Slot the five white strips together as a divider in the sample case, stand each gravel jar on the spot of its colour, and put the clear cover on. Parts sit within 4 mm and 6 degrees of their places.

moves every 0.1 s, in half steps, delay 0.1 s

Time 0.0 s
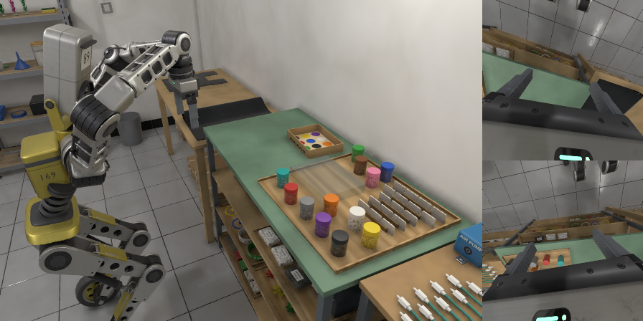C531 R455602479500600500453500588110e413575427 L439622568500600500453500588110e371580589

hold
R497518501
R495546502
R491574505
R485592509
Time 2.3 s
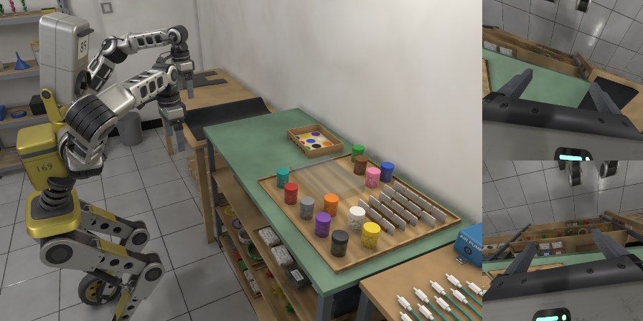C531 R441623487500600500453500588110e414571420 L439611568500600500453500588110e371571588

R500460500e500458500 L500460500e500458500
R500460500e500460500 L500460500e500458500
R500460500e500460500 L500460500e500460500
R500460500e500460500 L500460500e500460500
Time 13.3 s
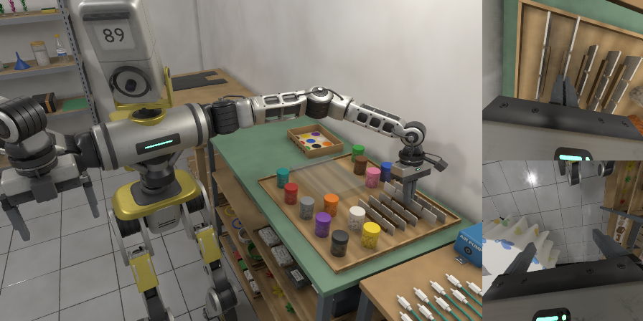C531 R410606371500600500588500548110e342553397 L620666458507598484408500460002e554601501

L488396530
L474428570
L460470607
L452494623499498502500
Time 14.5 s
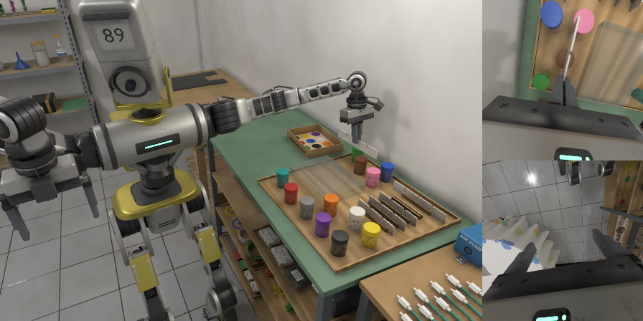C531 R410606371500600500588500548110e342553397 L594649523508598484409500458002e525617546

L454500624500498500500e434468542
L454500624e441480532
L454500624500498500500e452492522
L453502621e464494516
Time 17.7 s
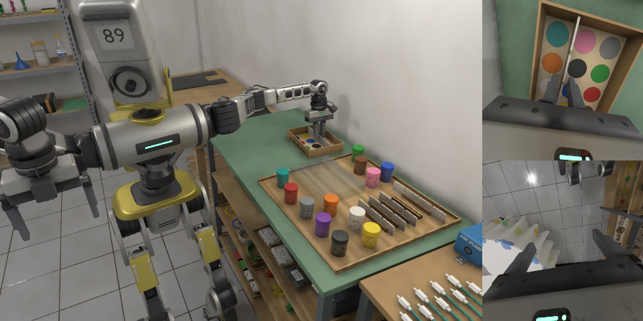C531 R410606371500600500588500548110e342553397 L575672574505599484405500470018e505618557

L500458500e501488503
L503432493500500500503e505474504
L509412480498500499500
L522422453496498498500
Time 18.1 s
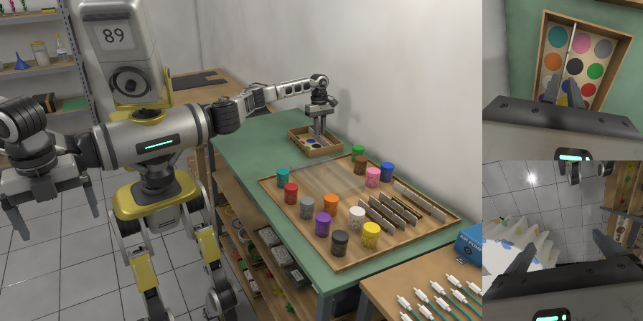C531 R410606371500600500588500548110e342553397 L575664574505599484405500470021e505615557

L541458415492498498500
L554488388490498498500e533508486
L557498381490496498500e537516482
L556498383491496496500e543518478
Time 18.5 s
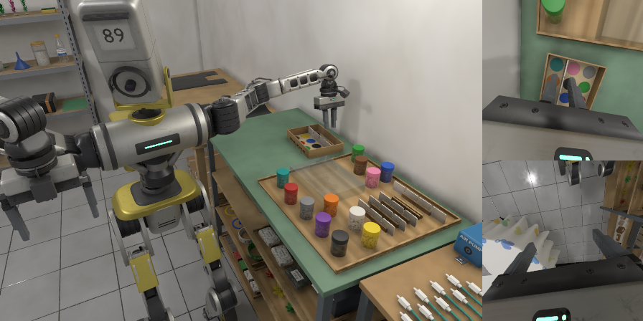C531 R410606371500600500588500548110e342553397 L583653557507598479405500468021e509612556

L556500383489498495500
L556500383488498497500
L556500383488496497500e553502467
L556500383489496495500e552502464
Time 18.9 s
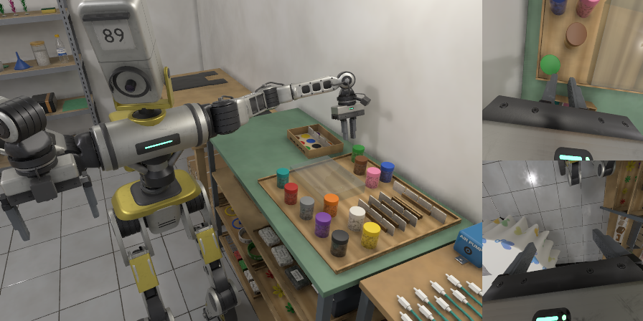C531 R410606371500600500588500548110e343553397 L596653532510595472406500466021e519614550

L556498383489498495500e554498459
L556498383491498496500e557492453
L558498384491498496500e554482450
L555500385489496495500e553478447
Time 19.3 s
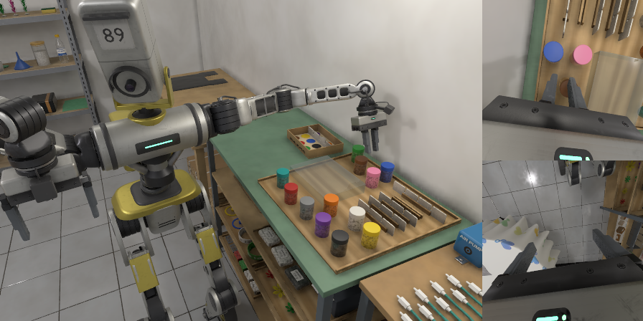C531 R410606371500600500588500548110e342553397 L608653506514593465407500464021e531614541

L555500385489496495500e554474439
L555498385489498495500e554470430
L556498383489498495500
L551510398491496496500
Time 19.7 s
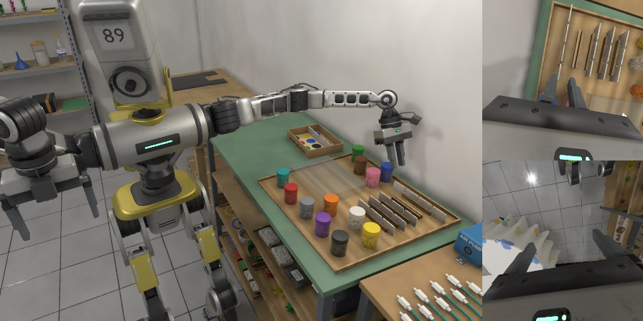C531 R410606371500600500588500548110e342553397 L621652480517589459407500462021e544608528

L540532424495498497500
L525544454496498498500
L510540483
L503526499
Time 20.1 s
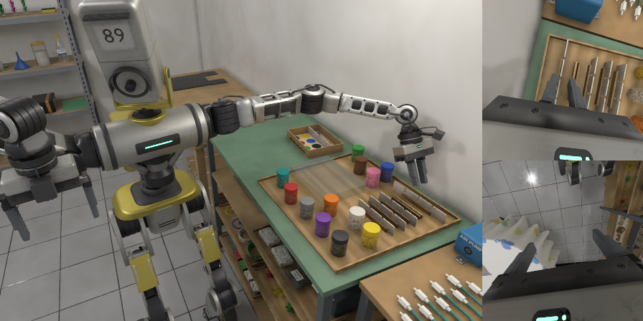C531 R410606371500600500588500548110e342553397 L629658463519587455408500460021e551603512

hold
hold
hold
hold
hold
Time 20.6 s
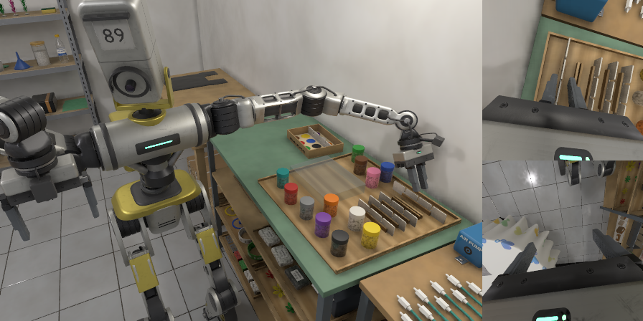C531 R410606371500600500588500548110e342553397 L630661462520587455408500460021e552603512

L499524502
L498546504
L499550502
L500538500498500499500
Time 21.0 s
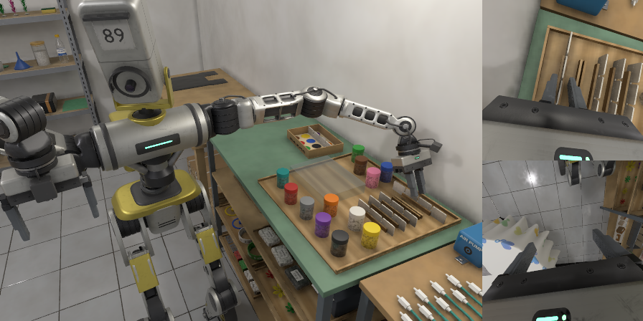C531 R410606371500600500588500548110e342553397 L630667463520587455408500460021e552604511

L500522500
hold
hold
L500500500500500500479
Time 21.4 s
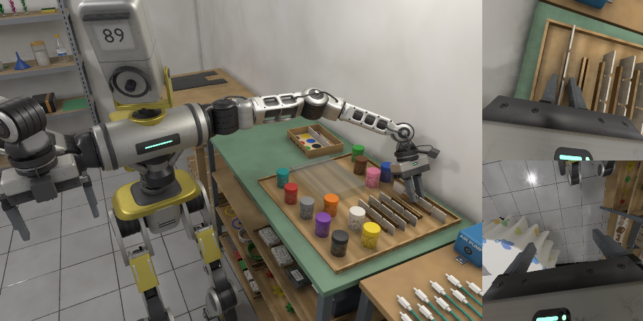C531 R410606371500600500588500548110e343553397 L630671463520586454408500460021e552605510

hold
hold
hold
hold
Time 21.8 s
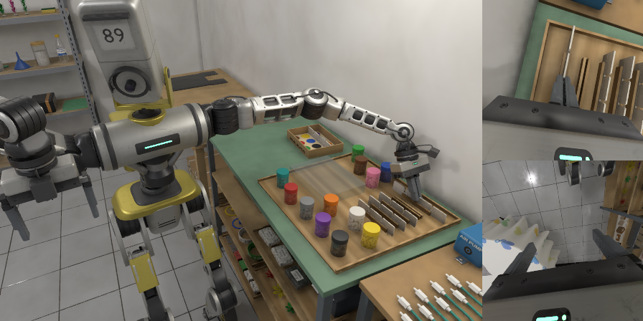C531 R410606371500600500588500548110e343553397 L630671463520586454408500460002e552605510

hold
L500468500
L499432502
L494402508500494500500
L489398519502484501500
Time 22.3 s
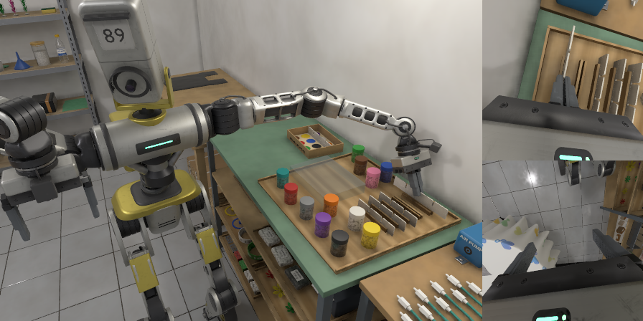C531 R410606371500600500588500548110e343553397 L630664463520586454408500460002e551604512

L476428546501466503500
L464466569499448502500e447540590
L457490584498438499500e440550591
L457498584500434500500e439542575
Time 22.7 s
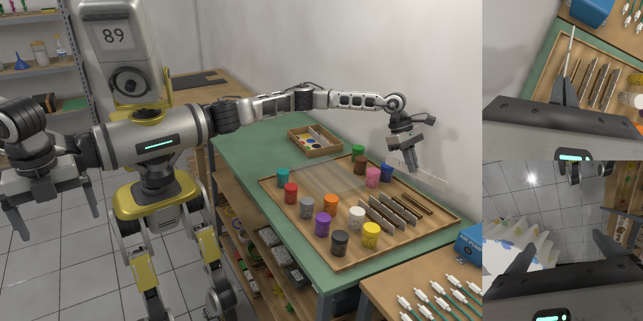C531 R410606371500600500588500548110e343553397 L624648472530587460421500439002e544608527

L456502585502434501500e443528562
L454502585500436500500e445524552
L453502586500436500500e446520546
L453500586499434502500e448512540
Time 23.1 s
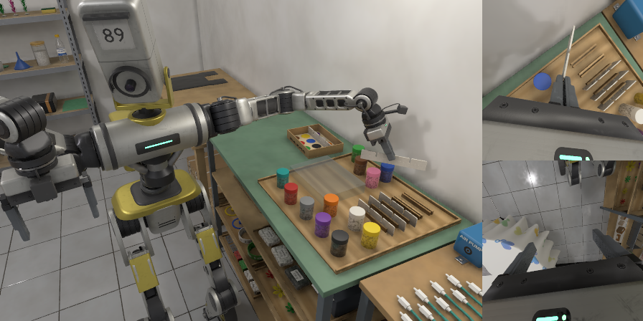C531 R410606371500600500588500548110e343553397 L614648491546586480459500409002e530615542

L453502586499434502500e454512532
L452502586500436500500e457512526
L449502587500436500500e458506525
L449502587501434503500e461506522
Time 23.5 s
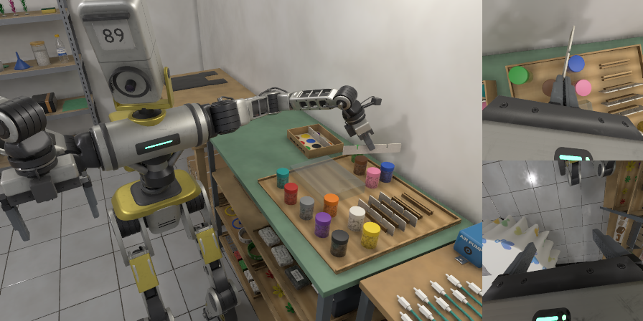C531 R410606371500600500588500548110e343553397 L604648510551586503507500400002e519619549

L447502586501434503500e466508517
L447502586500436500500e467508514
L447500586500436500500e466502515
L445500585499434502500e467478520
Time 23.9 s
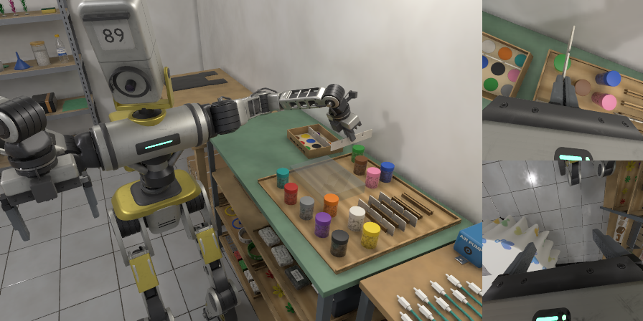C531 R410606371500600500588500548110e343553397 L592648529543586527554500416002e511620553

L444502584499434502500e465452523
L444502582502436501500e468438521
L443500581502436501500e467434518
L443500581500436500500e472436513
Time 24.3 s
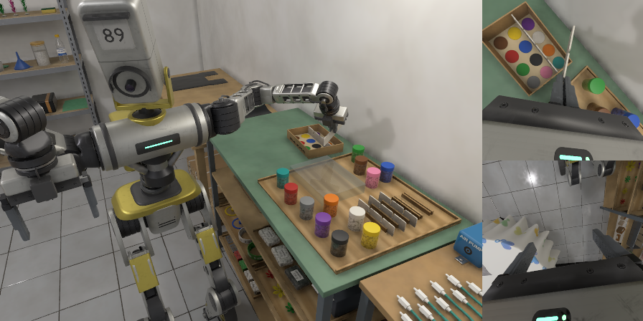C531 R410606371500600500588500548110e342553397 L580649547525586544587500451002e504612558

Re500500500 L443500581500436500500e474446508
L445506576500438500500e480460504
L454528560500448500500e488470501
L466550544500462500500e496486500
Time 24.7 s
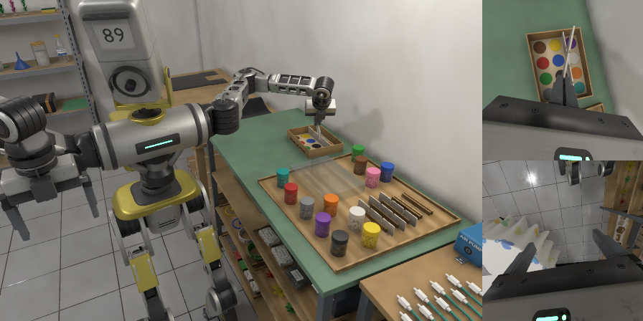C531 R410606371500600500588500548110e342553397 L567649565501586551600500497002e498600560

L482550525500480500500
L494536508
L501518498
L501506498
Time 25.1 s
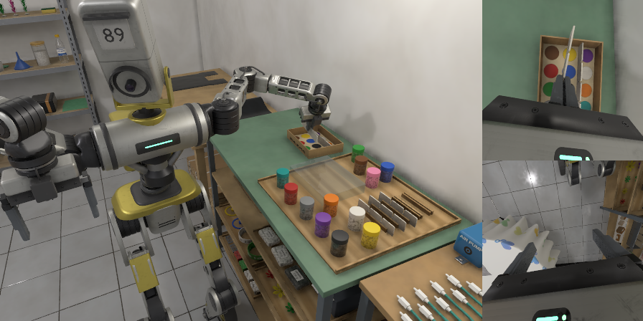C531 R410606371500600500588500548110e342553397 L562658571492586550599500516002e497599560

hold
hold
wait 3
L503516499500498500500
L503532499500496500500
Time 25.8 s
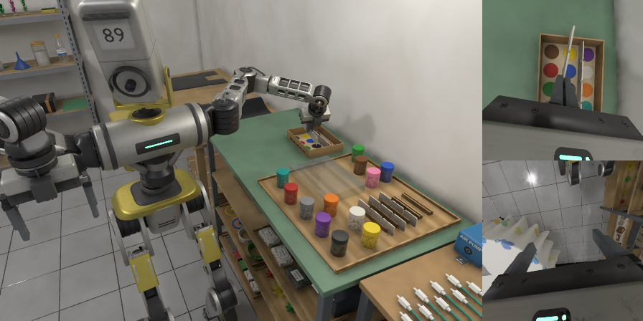C531 R410606371500600500588500548110e342553397 L562659571492586550599500515002e497600560

L502536501502490501500
L500534500500484500500
L500530500500482500500
L500526500500484500500
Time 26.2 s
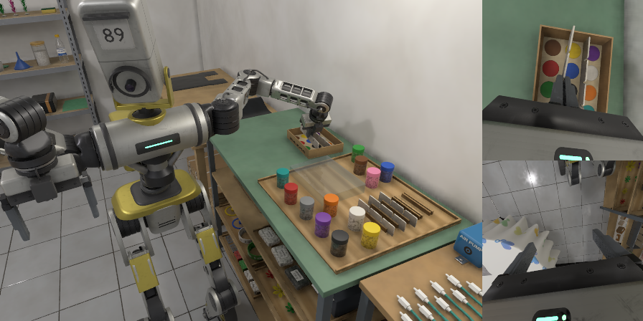C531 R410606371500600500588500548110e342553397 L563665571489586550598500521002e500602559

L500522500500490500500
L501518498500496500500
L500510500
hold
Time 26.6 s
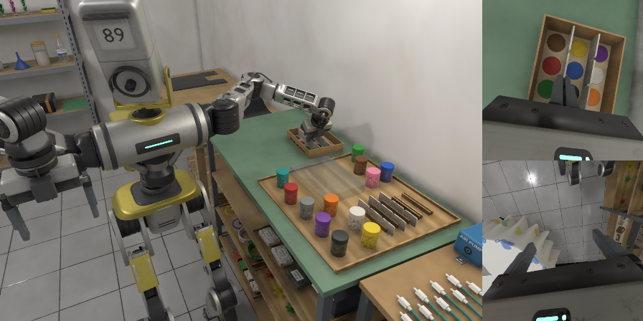C531 R410606371500600500588500548110e342553397 L563671571484586549595500530002e503604558

hold
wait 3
R498500499
R496498498500502500500
R491496496499506497500
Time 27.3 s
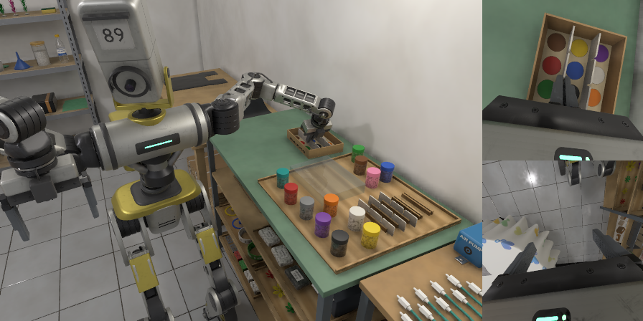C531 R410606371500600500588500548110e342553397 L563671571484586549595500530002e503604558

R485494495499508497500
R478494494499508497500e482506516
R475492493498510495500e477508520
R473492492499512493500e472514518
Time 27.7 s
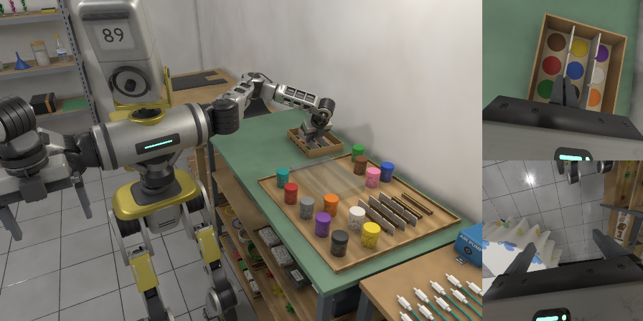C531 R406605370502600499590499543110e339555399 L563671571484586549595500530002e503604558

R468492492499514493500e470518517
R464494492500516491500e468522521
R463496494502516492500e466526522
R463496494502516490500e465530519
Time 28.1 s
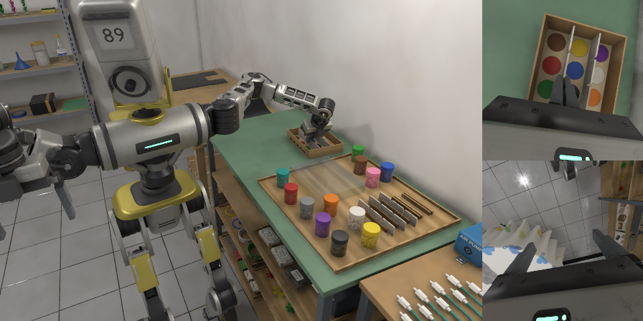C531 R400604368507600498593494535110e332559403 L563671571484586549595500530002e503604558

R463498494503516488500e463536518
R464502497504514486500e463542518
R466506497504514486500e466546515
R470510499504512486500e468550512
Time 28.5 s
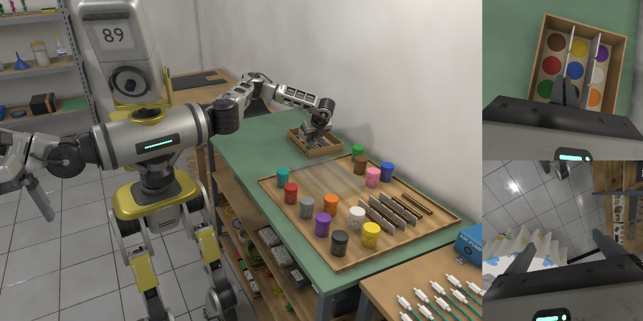C531 R392603367516599499596485523110e324567407 L563671571484586549595500530002e503604558

R476514500507510485500e471554506
R484516501508508484500
R488516501509506486500
R495518502509502486500e488554488
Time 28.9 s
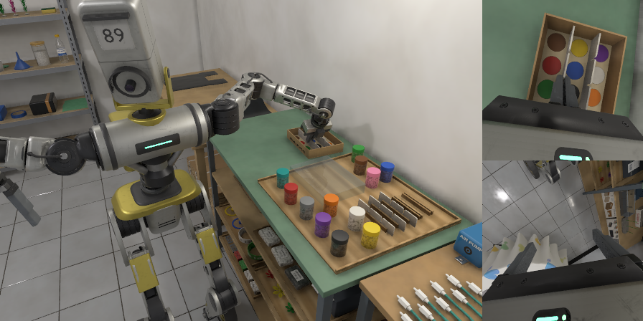C531 R386606367528596502595473514110e318579409 L563671571484586549595500530002e503604558

R504520502509498486500e492560479
R512520503508496488500e499556473
R518516504509494491500e504552467
R524514505508490493500e509548462
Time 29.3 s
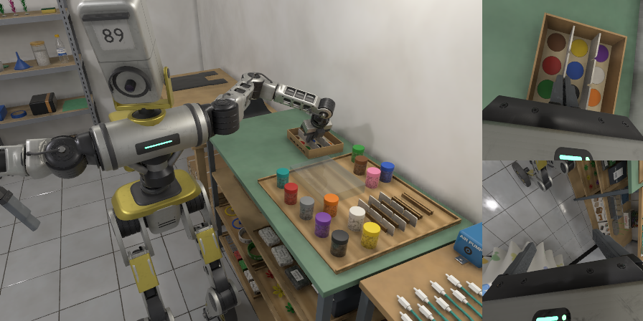C531 R386610367539592509591460511110e316591405 L563671571484586549595500530002e503604558

R529512504504488495500e515538458
R531510503503486497500
R535506505503486499500
R537504506501486503500
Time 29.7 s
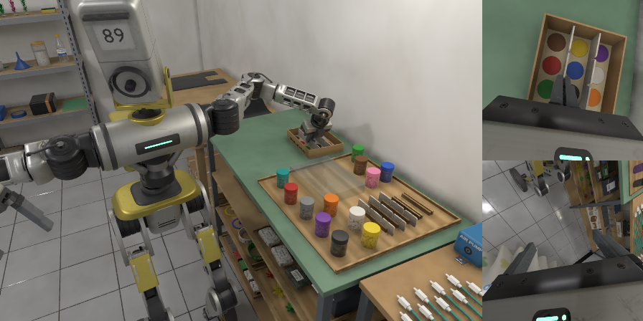C531 R392613368541590516588456518110e319600396 L563671571484586549595500530002e503604558

R537500506499484506500
R535498505497484507500
R532494506496484509500
R530494507494486513500
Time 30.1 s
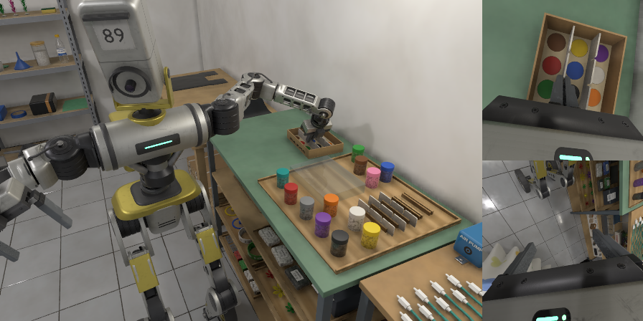C531 R400613369536591520587459528110e329607383 L563671571484586549595500530002e503604558

R526492505491488514500
R523490506491488514500
R520490505489490515500e482390520 Le499500502
R516490503489492515500e480390524
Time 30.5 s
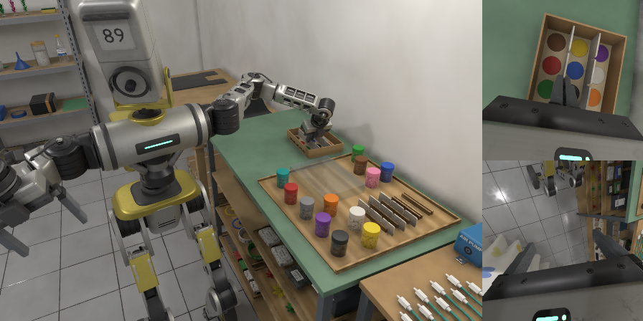C531 R406611371525595518587470539110e339606374 L563671571484586549595500530002e503604558

R512490503488494516500e495410515
R511488501488494516500e512434503
R509488500487496514500e517460497
R504490500490498513500e517468497
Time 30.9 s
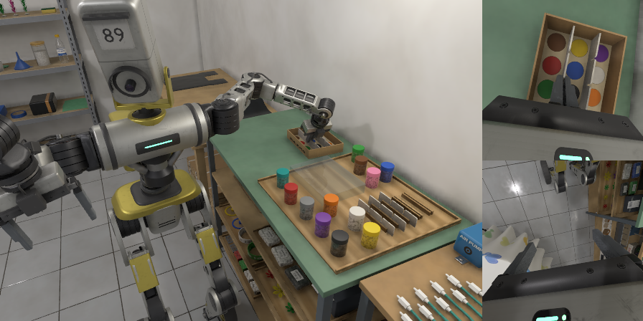C531 R409609372514598512588482545110e339589376 L563671571484586549595500530002e503604558

R504490502491498511500e514472498
R503490499491498509500e512476499
R501494498492500507500e511480501
R500494500495500506500
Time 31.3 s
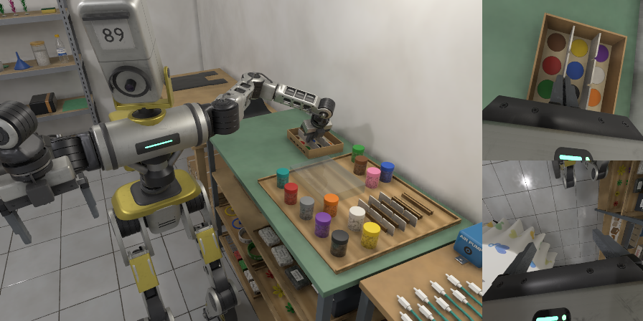C531 R410607372505600504588494548110e343583375 L563671571484586549595500530002e503604558

R502496501496500505500
R502496501
R500498500499500502500
hold
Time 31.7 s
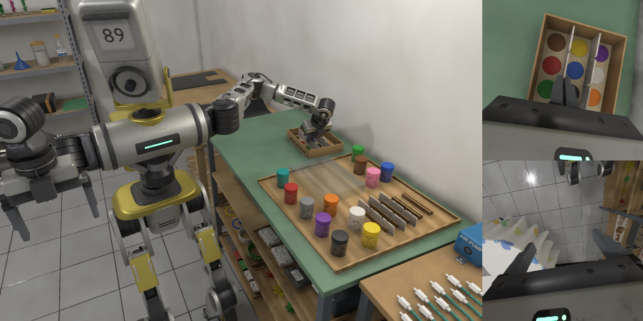C531 R410606371501600500588500548110e344581375 L563671571484586549595500530002e503604558

hold
L500502500500500500516
hold
hold
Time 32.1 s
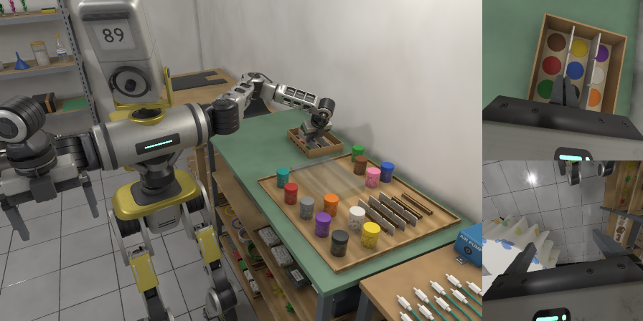C531 R410606371500600500588500548110e344581375 L563672571484586549595500530006e503604558

hold
hold
L500480500
L500452500
L498422495498504499500e486454502
